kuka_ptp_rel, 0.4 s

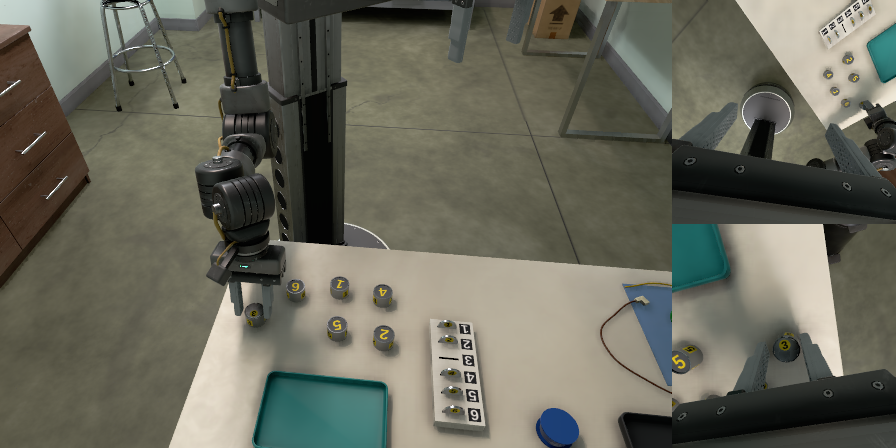R joints 10 2 36 99 -39 -98 42, 451 -451 840, 15 -13 -98, -65 -76 0, 40. L joints 136 -16 -133 85 -33 48 -162, 504 -56 1227, 0 0 -100, 0 -100 0, 110. Torso joints 862. Camera 930 -604 1483, -61 41 -68, 56 83 0

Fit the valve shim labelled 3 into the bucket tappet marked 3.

R: PTP_REL {A1 0.44, A2 -0.22, A3 0.43, A4 0.34, A5 0.04, A6 -0.68, A7 -0.55}
